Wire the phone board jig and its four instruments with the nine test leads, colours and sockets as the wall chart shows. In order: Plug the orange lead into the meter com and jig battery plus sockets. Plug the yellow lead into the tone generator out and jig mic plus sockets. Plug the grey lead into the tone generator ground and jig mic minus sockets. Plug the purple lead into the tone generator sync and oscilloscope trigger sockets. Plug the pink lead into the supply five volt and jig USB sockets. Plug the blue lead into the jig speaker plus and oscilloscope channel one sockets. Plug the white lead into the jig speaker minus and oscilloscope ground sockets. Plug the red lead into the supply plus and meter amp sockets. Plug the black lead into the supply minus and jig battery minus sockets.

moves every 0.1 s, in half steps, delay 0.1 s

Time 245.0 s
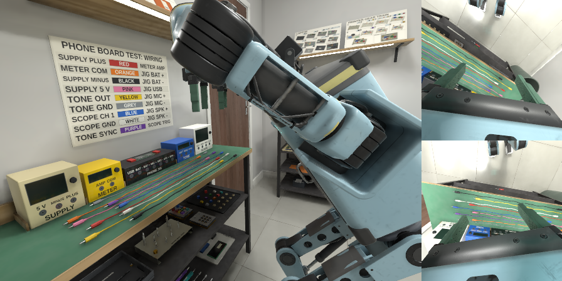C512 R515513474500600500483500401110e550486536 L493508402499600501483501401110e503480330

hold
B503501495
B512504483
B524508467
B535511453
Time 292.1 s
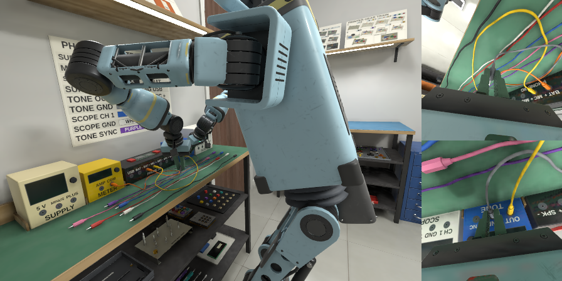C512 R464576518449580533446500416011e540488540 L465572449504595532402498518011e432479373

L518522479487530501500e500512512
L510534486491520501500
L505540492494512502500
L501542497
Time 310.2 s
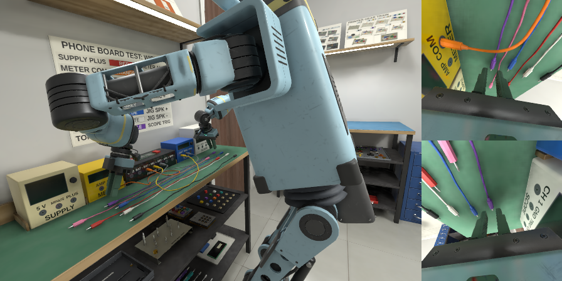C512 R500576542523591535416500554020e552493546 L410575404477591465584501446020e434499352

R499516498500502500500e493502497 L500516500499498503500e500502507
R501534497e490512495 L502532499e500510512
R502538499499502498500 L500536500500498500500e502516511
R500530500 L500530500e501514509
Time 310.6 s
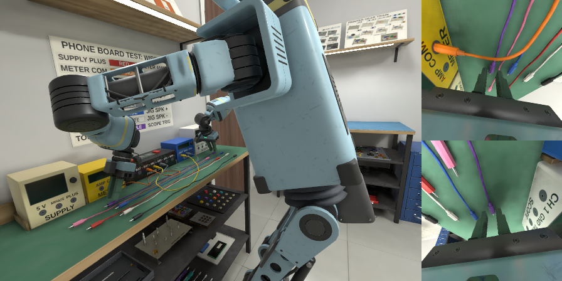C512 R500581541524591535417501555020e551495545 L410580404476591465585501447020e434500353

R500518500 L501518502
R502512499 L502512499
hold
hold
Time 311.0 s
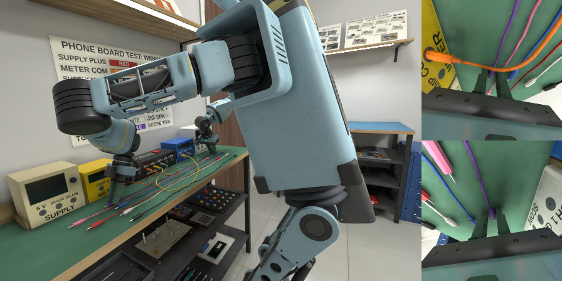C512 R500584541524591535417501556020e550497544 L410583404476591465585501447020e434502354

R500504500500500500480 L502508499500500500480
hold
hold
L495508503
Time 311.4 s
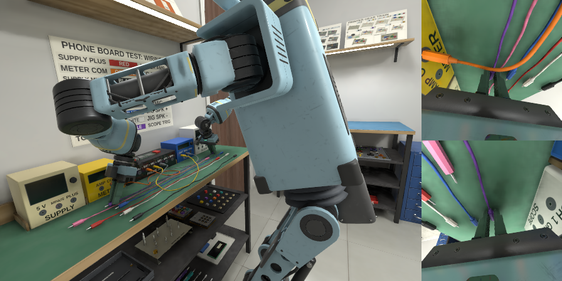C512 R501584541524591535417501556011e550497544 L411583404477590464585501447011e434502354

hold
hold
hold
R490488485 L507492519
R485472469498496501500 L523472535504502502500
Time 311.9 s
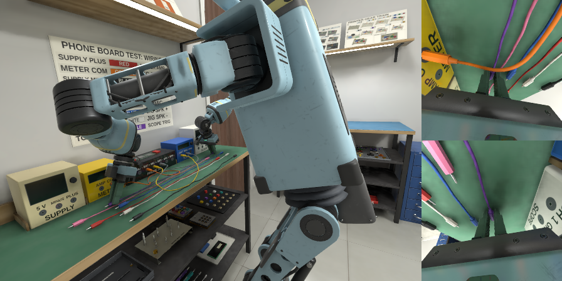C512 R500583540524591535417501556011e550497544 L411582405477590464585501447011e434502355

R485460469500484500500 L533448550504510502500
R491460479500472500500 L538434559502520503500
R494462487500466500500 L541438571502526503500e494472542
R496468493500466500500 L543450582503530505500e496476553
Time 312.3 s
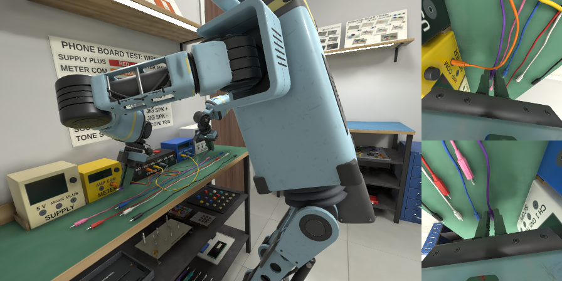C512 R498575535517591538408500539011e550492545 L419570418470591470577504436011e433497361

R496472498502466499500 L546472587503534505500e500490559
R497474499502466499500 L549490590505536504500e503500564
R498476501500464500500 L549498590508536505500e509502566
R499480506500464500500 L550500592508538505500e512504566
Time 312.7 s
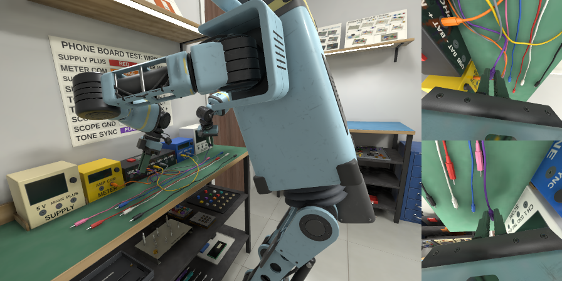C512 R497569534506591542401500513011e554487547 L430566438460590483557510419011e433496375

R499484510500466500500 L551502591507538503500e513504565
R501492513500466500500 L551504591507536503500e515506564
R502492518500464500500 L548500593509536503500e520504561
R503496519500464500500 L549500590508536502500e522504557
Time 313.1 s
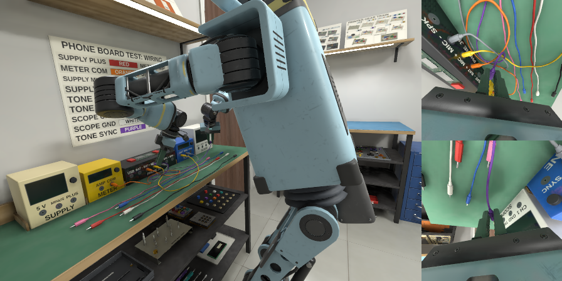C512 R497566537495591542401500487011e560484549 L441566458455589499532515407011e437497390

R501498521500466500500 L550502589508538502500e522504557
R502502522500466500500 L550502589508536502500e523504554
R503502527501464502500 L550500592508536502500e527504554
R503500527501466502500 L550498592510538501500e530502550
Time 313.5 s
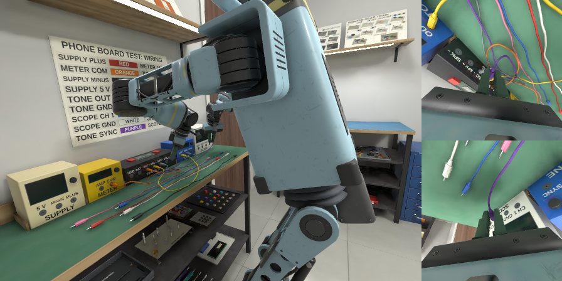C512 R497566542483590539408500460011e569483551 L452566478456588517505521402011e443498402

R505504526500466500500 L551502591509538499500e530504547
R505504526500464500500 L549502590509536499500e532506546
R505504526500464500500 L550500592508536497500e534508545
R503502527500464500500 L552500592508538497500e535508544
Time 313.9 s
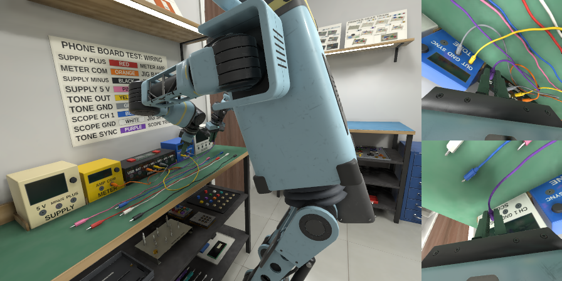C512 R498567548473590533422499437011e577482552 L463566498463587533478527406011e450499413

R504504528502466499500 L551502591508538497500e538508544
R501508528500466500500 L549502590508536497500e542510542
R497518525500468500500e524516501 L539512582508532497500e543516537
R495528525500474500500e512522500 L526526569508526497500e542522532
